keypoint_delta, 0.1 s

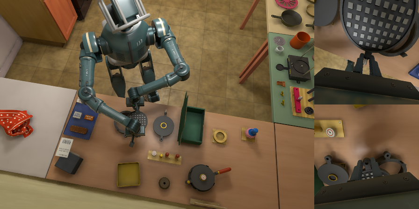R -94 1233 302, 1 100 0, -100 1 -6, 25. L -104 1241 492, 1 100 0, -100 1 -5, 17. Base. Camera 1335, 2 92 38, 100 -3 0

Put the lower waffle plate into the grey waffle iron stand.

R500496501476500499524500502 L500496500518500498484500496 B500500500
